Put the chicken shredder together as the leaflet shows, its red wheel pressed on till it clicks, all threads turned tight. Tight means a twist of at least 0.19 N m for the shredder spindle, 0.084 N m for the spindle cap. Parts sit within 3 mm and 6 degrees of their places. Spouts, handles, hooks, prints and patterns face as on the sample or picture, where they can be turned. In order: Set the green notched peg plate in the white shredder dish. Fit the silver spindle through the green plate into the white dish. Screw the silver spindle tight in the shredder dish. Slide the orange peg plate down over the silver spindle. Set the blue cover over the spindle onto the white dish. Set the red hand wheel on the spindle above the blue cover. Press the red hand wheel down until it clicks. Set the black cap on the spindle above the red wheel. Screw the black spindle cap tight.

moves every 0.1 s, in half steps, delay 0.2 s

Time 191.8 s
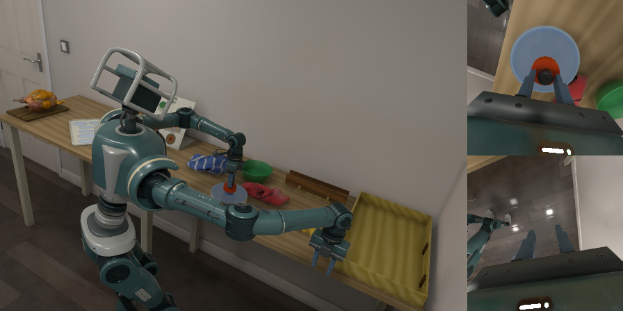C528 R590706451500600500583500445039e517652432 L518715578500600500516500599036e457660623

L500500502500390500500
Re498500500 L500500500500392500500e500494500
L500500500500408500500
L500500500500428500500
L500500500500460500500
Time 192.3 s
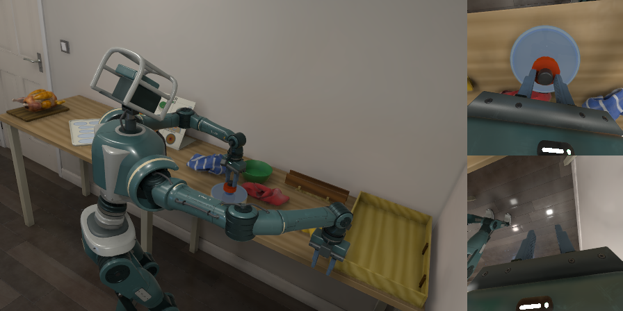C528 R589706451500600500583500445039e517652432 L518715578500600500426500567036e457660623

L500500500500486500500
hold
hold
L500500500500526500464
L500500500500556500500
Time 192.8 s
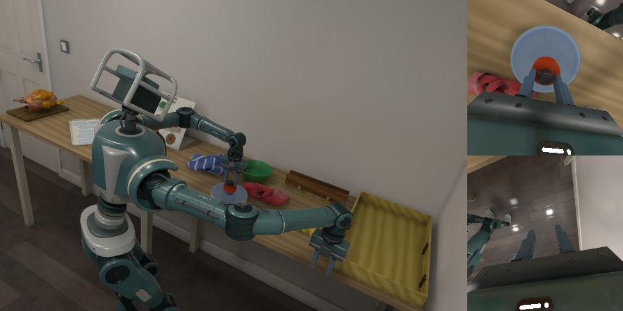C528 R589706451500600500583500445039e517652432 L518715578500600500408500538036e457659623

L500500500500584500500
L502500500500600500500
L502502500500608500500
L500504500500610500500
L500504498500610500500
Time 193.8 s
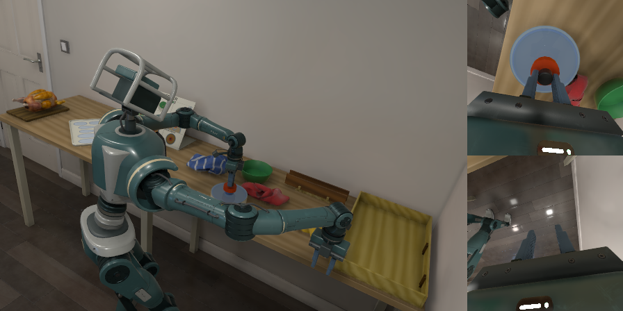C528 R589706451500600500583500445039e517652432 L518715578501600500537500593027e457660623

L500510500502610500500
L500510500502610500500
L500510500502610500500
L500510500502612500500
L500510500502610500500
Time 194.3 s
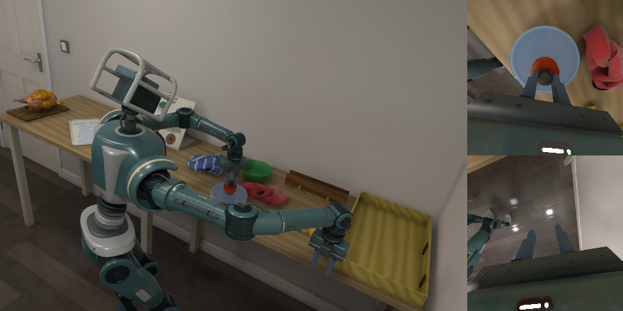C528 R589706451500600500583500445039e517652432 L518715578500600500598500519027e457660623

L500510500502610500500
L500510500502610500500
L500510500502610500500
L500508500500610498500
L500506500500608498500
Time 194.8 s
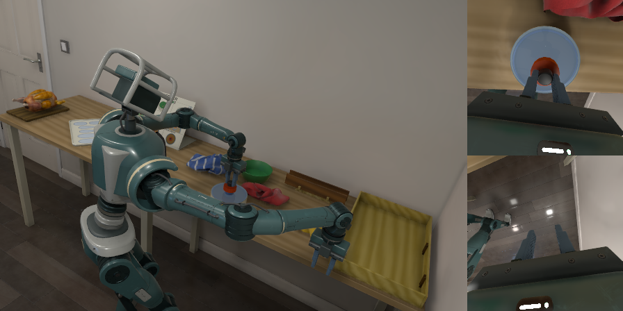C528 R589706451500600500583500445039e517652432 L518715578500600500569500427027e457660623

L500504500502594500500
L502502500500568500510
L502502500500514498509
L500500500500460498500
L498498500500420500500
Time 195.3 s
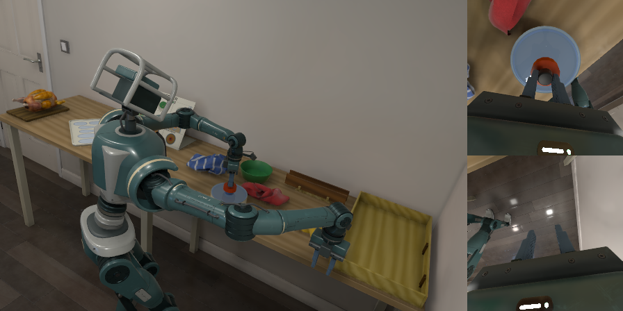C528 R589706451500600500583500445039e517652432 L518715578500600500490500401031e457660623

L500498500500400500500
L500500498500392500500
L500500498500390500500
L500500500500390500500
L500500500500390500500
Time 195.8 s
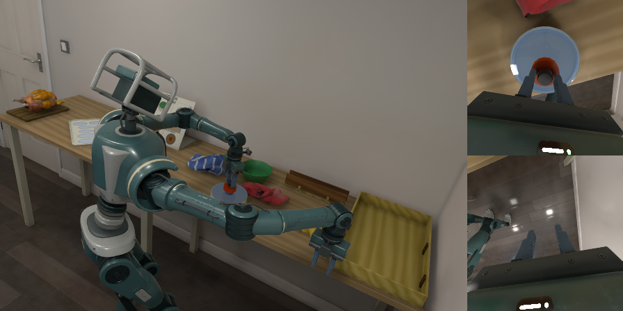C528 R590706451500600500583500445039e517652432 L518715578500600500554500416036e457660623

L500500500500390500500
L502500500500390500500e500492498
L502500500500390498500
L500500500500390498500
L500500500500390500500
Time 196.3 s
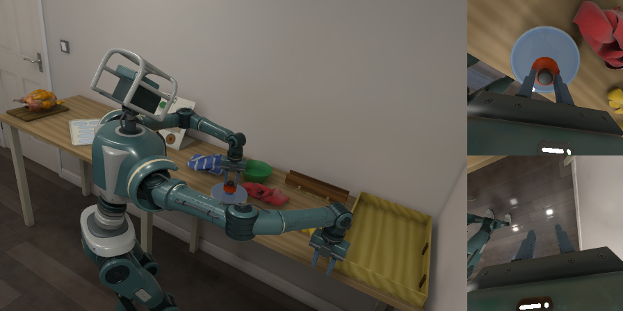C528 R589706451500600500583500445039e517652432 L518715578500600500600500500036e457660623

L502500500498388500500
L502500500498390500500
L500500502500390500500
L500500502500390500500
L500500500500390500500
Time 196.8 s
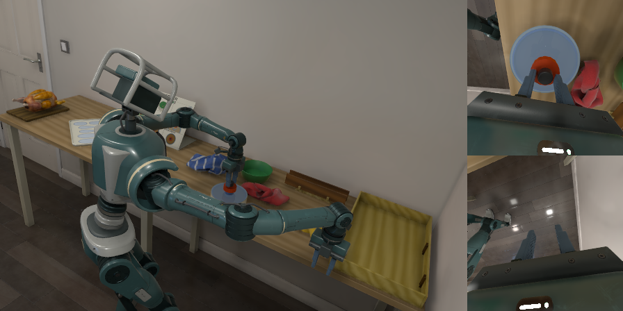C528 R590706451500600500583500445039e517652432 L518715578500600500553500585036e457659623

L500500500500388500500
L500502500500390500500
L500502500500390500500
L500500502500392500500
L498500502500408500500
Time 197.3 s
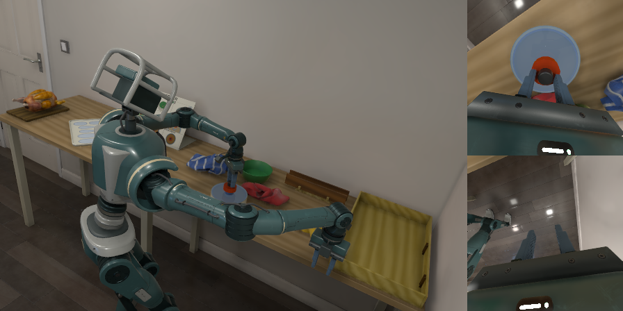C528 R589706451500600500583500445039e517652432 L518715578500600500457500590036e457659623

L498500500500434500464
L500500500500486500500
L502500500500538500500
L502500500500578500500
L500500500500600500500
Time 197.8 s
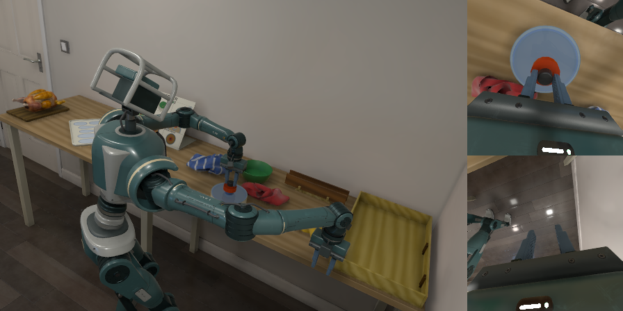C528 R589706451500600500583500445039e517652432 L518715578500600500411500546028e457659623

L500502498500610500500
L500504498500610500500
L500504500500610500500
L500506500500610500500
L500508500500612500500
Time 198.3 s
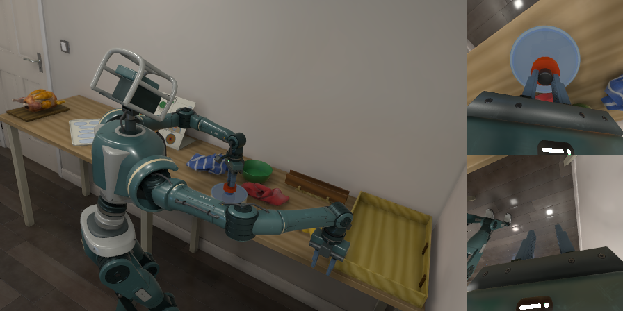C528 R589706451500600500583500445039e517652432 L518716578500600500477500597027e457660623

L500510500500610500500
L500510500502610500500
L500510500502610500500
L500510500500612500500
L500510500500610500500
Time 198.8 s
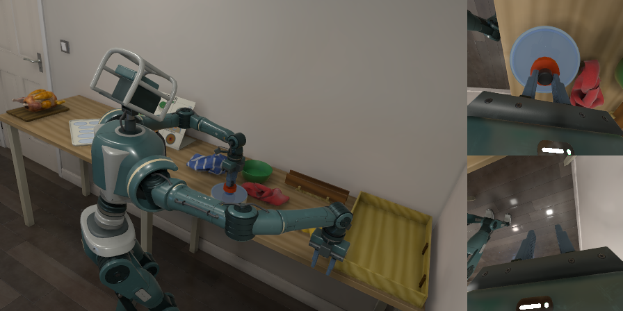C528 R589706451500600500583500445039e517652432 L518716578500600500570500572027e457660623

L500510500502610500500
L500510500500610500500
L500510500500612500500
L500510500500610500500
L500510500500610500500
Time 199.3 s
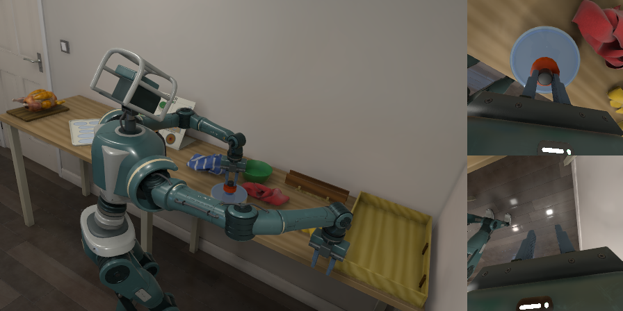C528 R589706451500600500583500445039e517652432 L518716578500600500598500479027e457660623

L500510500500612500500
L500508500500612500500
L500506500500608500500
L500504500500592500500
L500502500500572500500
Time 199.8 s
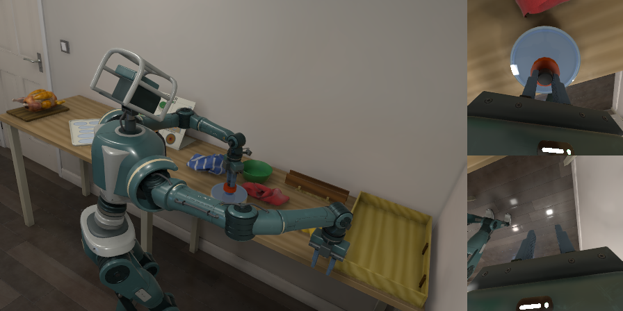C528 R589706451500600500583500445039e517652432 L518716578500600500535500406027e457660623

L502502500500542500500
hold
hold
hold
L500500500500474498510
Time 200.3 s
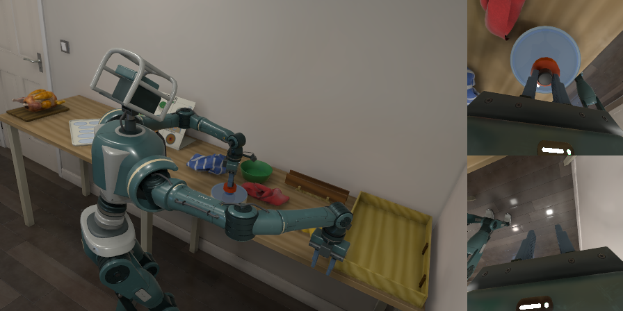C528 R589706451500600500583500445039e517652432 L518716578500600500482500402027e457660623

L500500500500444498500
L500500500500416500500
L500500498500400500500
Re500502500 L500500498500392500500e502492498
L500500500500390500500
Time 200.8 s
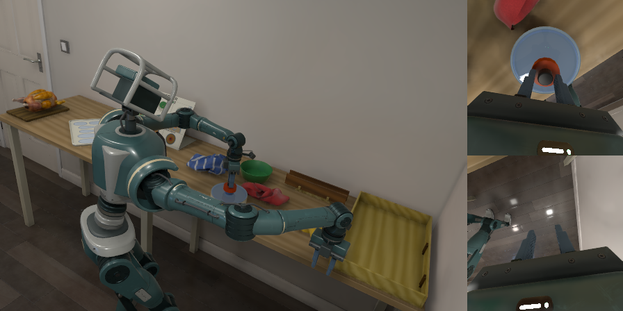C528 R590706451500600500583500445039e517652432 L518716578500600500518500402037e457660624

L502500500498390500500
L502500500498388498500
L500500500500390500500
L500500500500390500500
L502500500500390500500
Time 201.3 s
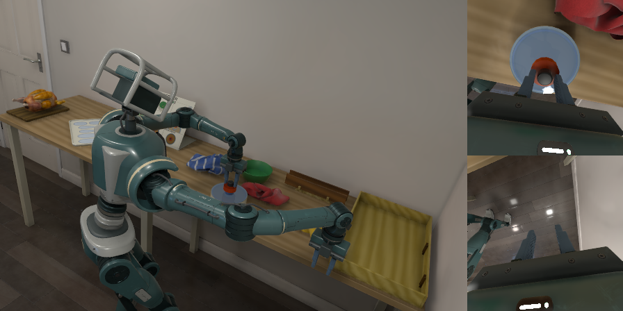C528 R590706451500600500583500445039e517652432 L518716578500600500592500461037e457659623

L502500500500390500500
L500500500500390500500
L500500500500390498500
L500500500500390498500
L500500502500390500500
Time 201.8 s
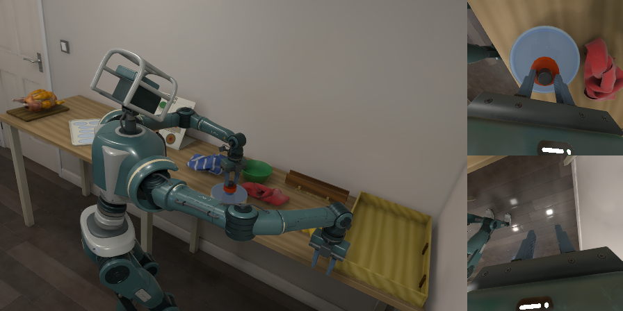C528 R590706451500600500583500445039e517652432 L518716578500600500582500557037e457659623

L500500502500390500500
L500500500500390500500
L500500500500388500500
L500500500498388500500
L500500500500390500500
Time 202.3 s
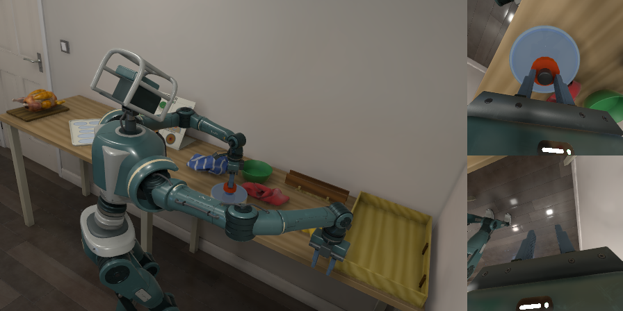C528 R589706451500600500583500445039e517652432 L518716578500600500496500600037e457659623

L500500500500392500500
L500500500500408500500
L500500500500434498463e498490502
L500500500500484500500
L500500502500538500500
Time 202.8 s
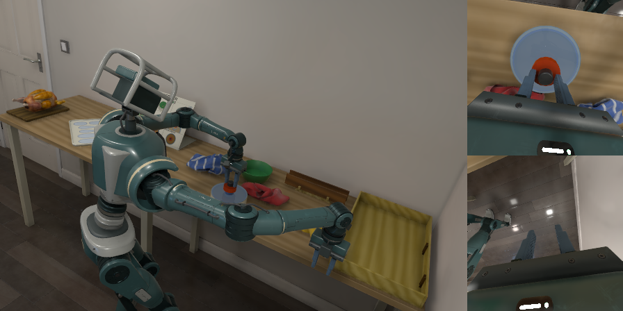C528 R589706451500600500583500445039e517652432 L518716578500600500416500555037e457659623

L500500500500578500500
L500500500500598500500
L502502500500606500500
L502504500500606500500
L502506500502606500500
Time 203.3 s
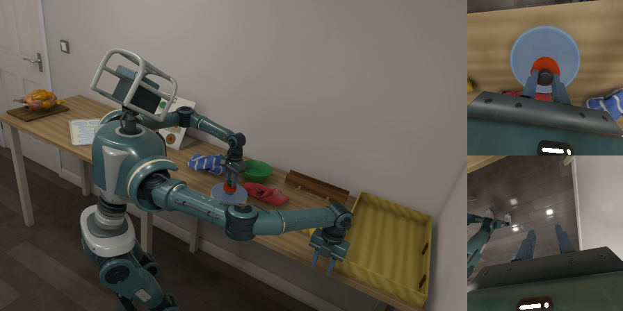C528 R590706451500600500583500445039e517652432 L518716578500600500440500580027e457659623

L500506500502606500500
L500508500502608500500
L500510500502606500500
L500510500502608500500
L500510500502606500500
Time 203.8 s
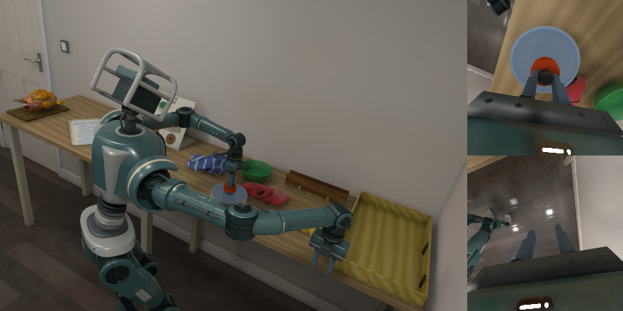C528 R589706451500600500583500445039e517652432 L518716578500600500532500595027e457659623

L500510500502606500500
L500510500502606500500
L500510500502606500500
L500510500502604500500
L500510500502590500500
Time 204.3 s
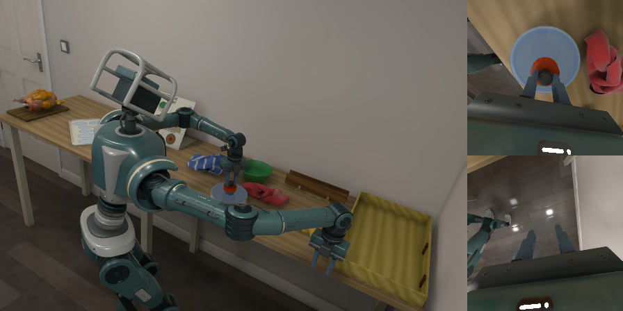C528 R589706451500600500583500445039e517652432 L518716578500600499596500527027e457660623

L500510500502572498500
L500510500500540498500
L500510500500514500500
hold
hold
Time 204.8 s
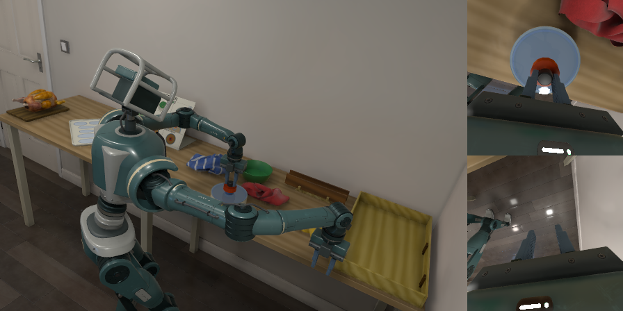C528 R589706451500600500583500445039e517652432 L518716578500600500591500458027e457660623

L500512500500528498506
L500512500500558498500
L500514500500572500500
L500512500500572500500
L500512500500572500500
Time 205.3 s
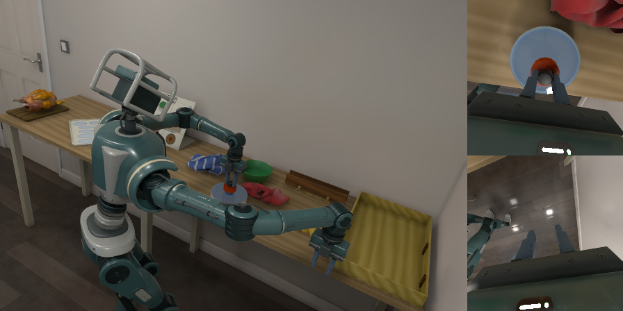C528 R589706451500600500583500445039e517652432 L518716578500600500580500440028e457660623

L500512500500572500500
L500512500500572500500
L500512498500566500500
L500512498500542500500
L500512498500520500506
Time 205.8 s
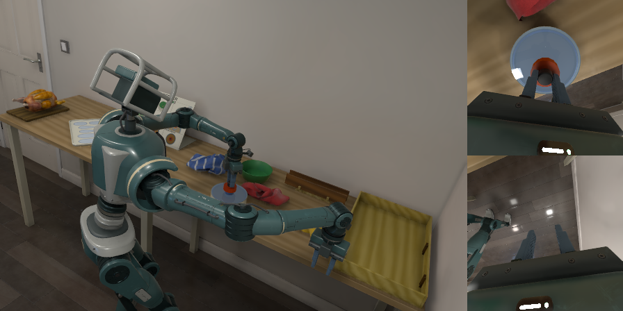C528 R589706451500600500583500445039e517652432 L518716578500600500527500404028e457660623

hold
hold
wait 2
L500506498
L500502498500502502512
L500500498
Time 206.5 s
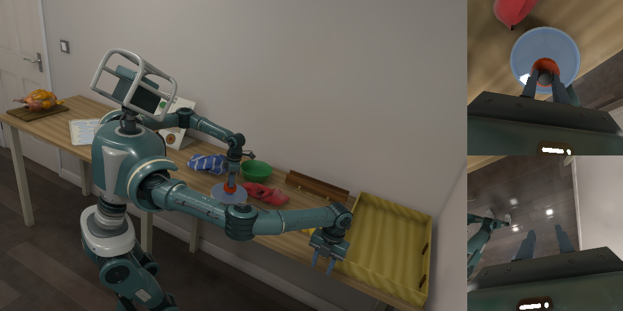C528 R589706451500600500583500445039e517652432 L518716578501600500509500400028e457660623

L500500498500500500500
hold
L500498502
L500490500500498500500
L500478500500496500500
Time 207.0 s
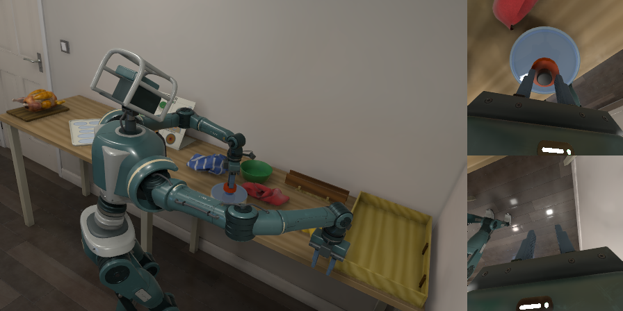C528 R589706451500600500583500445039e517652432 L518716578500600500508500400040e457660623

L498460502500492500500
L492444508500488500500
L472438521500484500500
L449440535500482500500
L437452545500482502500
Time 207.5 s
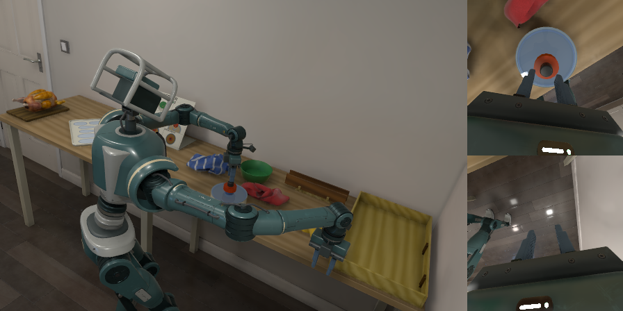C528 R590706451500600500583500445039e517652432 L517706579501600500515500401040e456656624

L435462547500482502500
L443474541500486502500
L455478533500488500500
L470486521500492500500
L482492514
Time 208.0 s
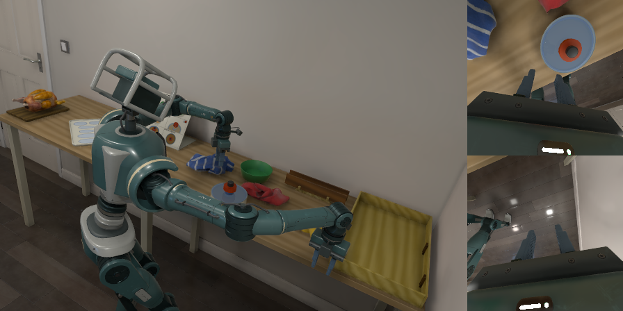C528 R589706451500600500583500445039e517652432 L501695590500600500530500405040e444651636

L492496506500498502500e492490504
hold
hold
L500502500
hold
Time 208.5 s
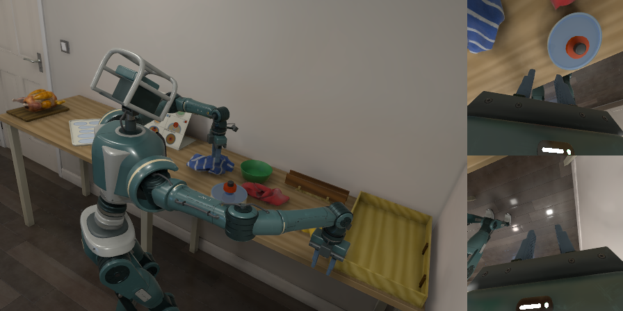C528 R589706451500600500583500445039e517652432 L498694592500600500533500406040e439649639

hold
hold
hold
hold
hold
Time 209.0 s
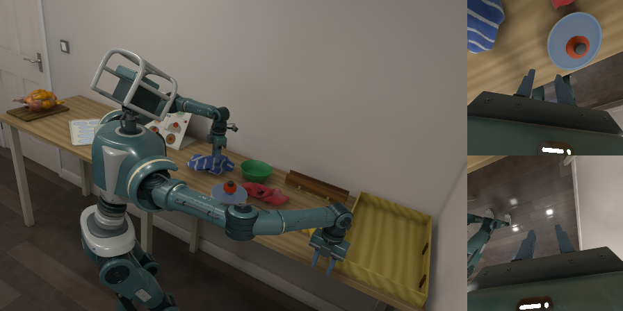C528 R589706451500600500583500445039e517652432 L498694593500600500533500406040e439649639

hold
hold
hold
hold
hold
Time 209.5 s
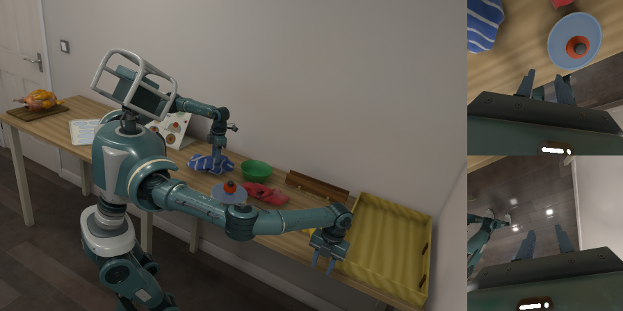C528 R589706451500600500583500445039e517652432 L498694593500600500533500406040e439649639

done
